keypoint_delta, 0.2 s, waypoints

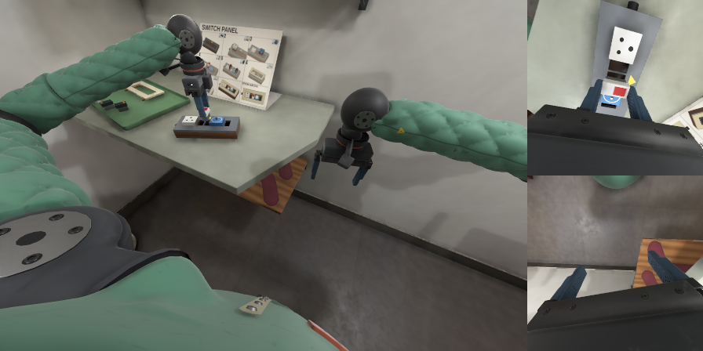R 209 391 344, 0 100 -2, -98 0 21, 110. L -211 309 592, 0 100 0, 3 0 100, 44. Base. Camera 1198, 0 74 67, 100 0 0

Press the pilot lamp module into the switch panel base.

R500500500 L499500501499500491500500511 B500500500
